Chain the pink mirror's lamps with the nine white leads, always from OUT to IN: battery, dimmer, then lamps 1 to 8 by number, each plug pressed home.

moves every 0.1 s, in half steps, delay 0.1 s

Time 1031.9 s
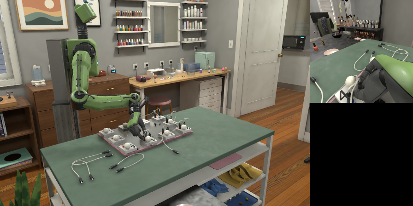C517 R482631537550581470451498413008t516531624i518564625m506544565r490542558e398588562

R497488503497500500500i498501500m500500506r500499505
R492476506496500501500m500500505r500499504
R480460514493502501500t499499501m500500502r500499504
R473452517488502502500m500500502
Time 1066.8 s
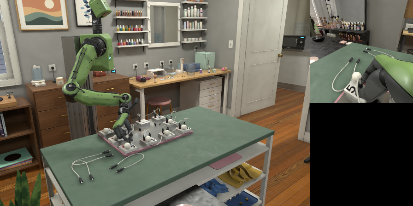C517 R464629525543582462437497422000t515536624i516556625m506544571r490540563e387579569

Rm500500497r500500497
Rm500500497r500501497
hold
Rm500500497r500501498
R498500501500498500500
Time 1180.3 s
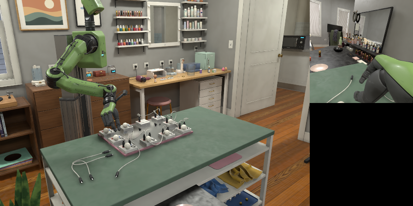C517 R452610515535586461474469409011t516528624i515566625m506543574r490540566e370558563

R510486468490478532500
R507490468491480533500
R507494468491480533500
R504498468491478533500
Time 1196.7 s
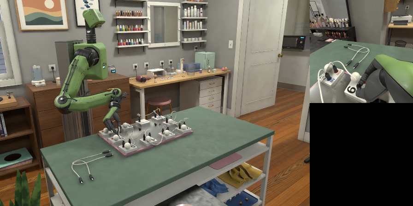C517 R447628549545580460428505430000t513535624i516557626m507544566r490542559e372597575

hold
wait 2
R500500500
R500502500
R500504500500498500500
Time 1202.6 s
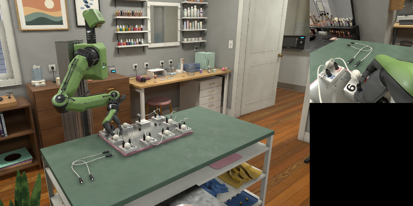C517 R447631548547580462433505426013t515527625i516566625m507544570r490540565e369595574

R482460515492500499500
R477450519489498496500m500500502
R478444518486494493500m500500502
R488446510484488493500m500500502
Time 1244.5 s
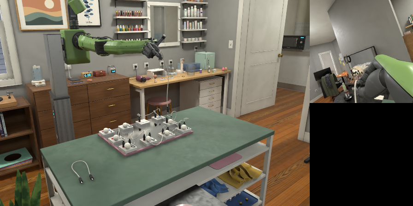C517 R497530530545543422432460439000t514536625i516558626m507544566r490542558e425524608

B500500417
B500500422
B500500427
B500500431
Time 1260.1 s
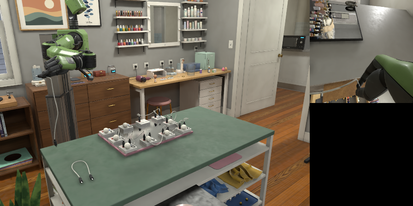C517 R385545499417542464510448415000t514536625i516558626m507544566r490542558e362526580

R529572510492490468500
R535574520492492465500
R539572528493492464500
R542564532495494463500
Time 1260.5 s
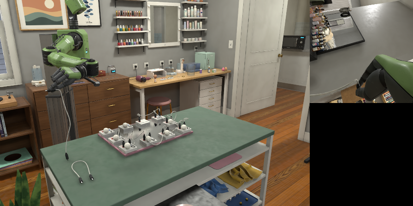C517 R392560502431557456503441419000t514536625i516558626m507544566r490542558e361533581

R547556534495494463500
R548550536495494463500
R549546537495494463500
R548542539497494461500
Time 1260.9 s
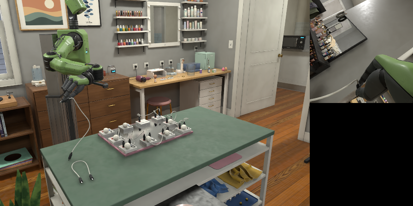C517 R402572508450571450490439422000t514536625i516558626m507544566r490542558e361540583

R549542540499496462500
R547542541499496462500
R546544543499496462500
R543544545499498462500
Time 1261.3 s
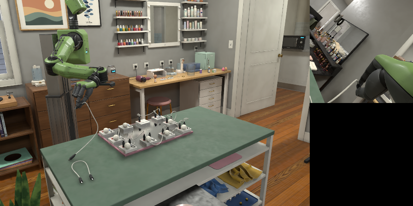C517 R413581516473581448476442422000t514536625i516558626m507544566r490542558e362546585

R541544546502500462500
R541542546505500462500
R541544546505500462500
R540542545505500462500
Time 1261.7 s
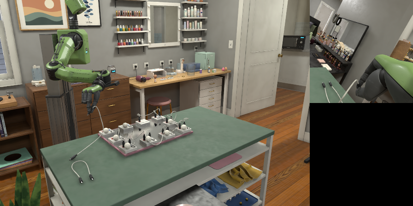C517 R422590526496586449462451422000t514536625i516558626m507544566r490542558e362553587

R539542543507502461500
R536542540508502462500
R536542537509502464500
R534546534509504464500
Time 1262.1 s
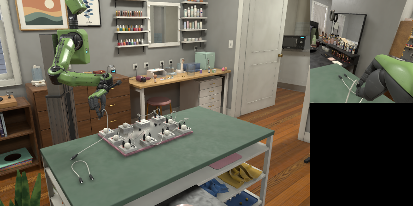C517 R431599534518586452449466421000t514536625i516558626m507544566r490542558e362559591

R530550533511506463500
R526556531512508464500
R521558529513508466500
R518552524511508470500
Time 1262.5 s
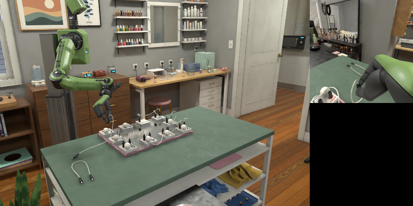C517 R437609541538582457439487422000t514536625i516558626m507544566r490542558e362566595

R511544519509508477500
R507526512506504485500
hold
hold
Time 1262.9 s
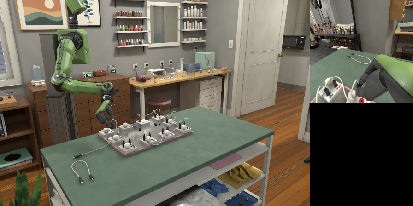C517 R440617544548578459435500424000t514536625i516558626m507544566r490542558e362571598

hold
R500520497508510504500
R500540497515518506500
R502546499512510505500
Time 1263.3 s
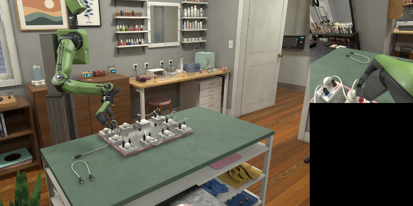C517 R440619544545579460432502427000t514536625i516558626m507544566r490542558e363572599

R500538500505494503500
R496528498500486500500
R496518498500488500500
R500508500
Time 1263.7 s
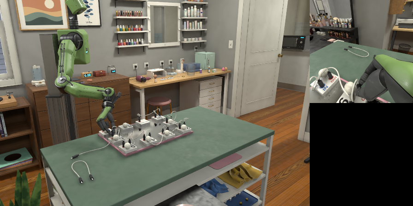C517 R440627544545582464434503425000t514536624i516558626m507544566r490542558e366575602

R501504502500498500500
R501500502
hold
R500498500
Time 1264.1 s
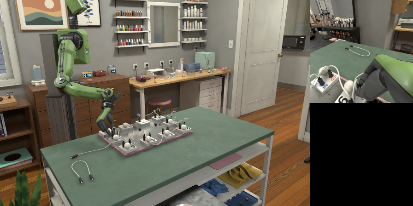C517 R440628544545582465435503424000t514536624i516558626m507544566r490542558e365575602

hold
hold
hold
hold
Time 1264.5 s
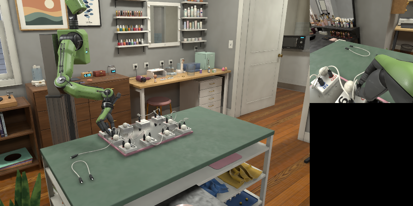C517 R440628544546582465435503424000t514536624i516558626m507544566r490542558e365575602

R500500500
R500502500500498500500
R500504500
R500504500500496500500
R500504500
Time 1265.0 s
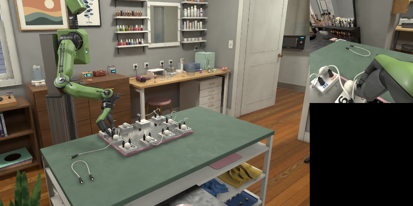C517 R440628544546582465436503423000t514536624i516558626m507544566r490542558e365575602

R500504500500498500500
R500504500
Rt501508498i501490497r500500501
Rt501509498i501489496
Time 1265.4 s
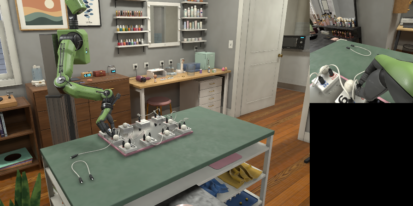C517 R440628544547582466437503422000t514536624i516558626m507544566r490542558e364575602

Rt502511498i502487496m500500499r500500499
Rt502514496i502486495m500500498r500501498
R500504500500498500500t502516495i502485495
R500506500t502517494i502484494m500500498r500501498
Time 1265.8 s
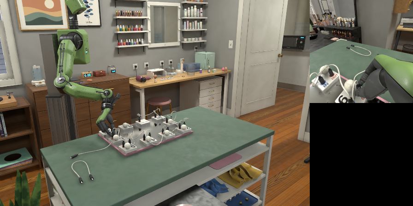C517 R440628544547582466437503422000t514536625i516557626m507545565r490543557e364575602

R499506498500498500500t502516495
R499508498500498500500
hold
hold
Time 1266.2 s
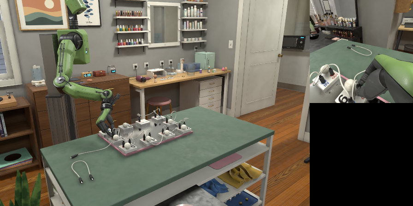C517 R440629544548581467439503421000t514536625i516557626m507545563r489543556e364575602

hold
R499508498t502517494i503482493
R497510497501498502500t502518494
hold
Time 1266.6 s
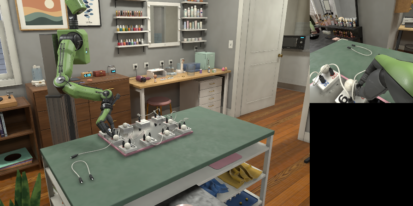C517 R440629544548581467439503421000t514536625i516557626m507545563r489543556e364575602

hold
hold
R497510497t502521492i504479491
Rt502522492
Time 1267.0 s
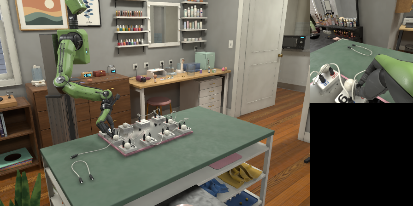C517 R440629544548581467439503421000t514536625i516557626m507545563r489543556e364575602

R496512498i504479491
R496512498501498502500
hold
hold
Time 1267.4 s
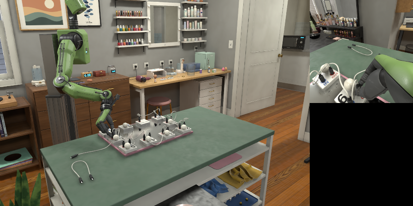C517 R440630544548581467440503420000t514536625i516556626m507545563r489543556e363575602

Rt501522492
hold
R497512497
Rt501523491i504478490
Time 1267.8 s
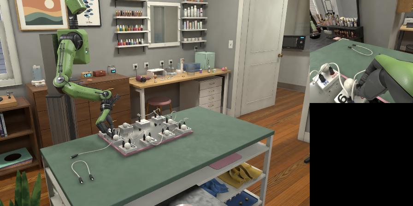C517 R440630544548581467440503420000t514536625i516556626m507545563r489543556e363575602

R496514495501498502500
R496516495
R496518495501498502500
R496516495501498502500
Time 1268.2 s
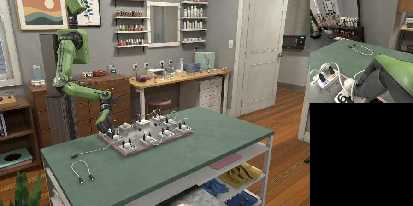C517 R440630544549581468441503419000t514536625i517555626m507544563r489543556e363575602

hold
hold
hold
hold
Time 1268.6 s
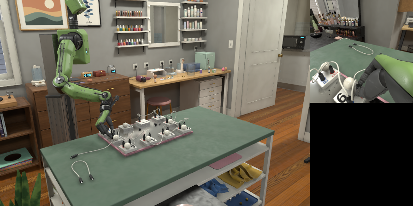C517 R440631543549581468442503419000t513536625i518555626m507544563r489543556e363576602

hold
R500506497t503524491i502480491
R502502496t502518494i501484494
Rt501506498i500494498
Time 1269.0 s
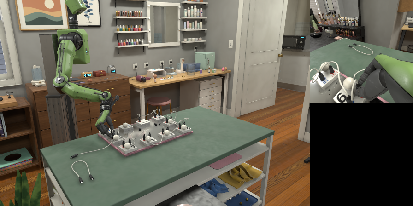C517 R440631543549582468442503419000t514536625i519556626m507544563r489543556e363576602

R502502496t500499500i499500500
Rt501498500i501501500
Rt501497500i500503500
Rt501496500i500504500
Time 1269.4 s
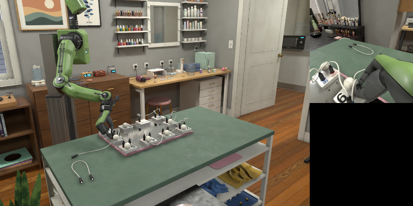C517 R440631543548582468442503419003t513533625i517558626m507544563r489543556e363576602

Rt501492499i499509499m500499505r500498504
Rt501495499i498506499m500500506r501497506
Rm499500507r500498507
Rt501501500i499501500m499500506r500499506
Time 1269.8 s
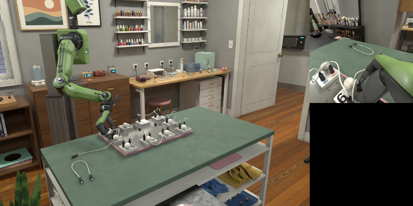C517 R440631543548582469442503419013t514527624i516565625m507544568r490541560e363576602

R498498501m500500502r500500504
R492488506497500500500m500500502
R483476511494502499500m500500502r500500501
R473464517491502502500
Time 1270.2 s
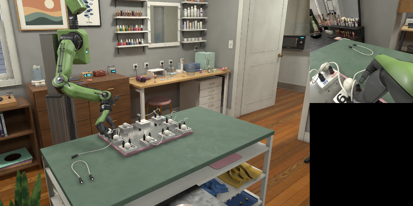C517 R439630544548581467442502419012t515528624i516566625m506544572r490540565e362575602

R468458521490502503500
R474450519488502502500m500500501
R482446512487502503500
R489454499489496515500
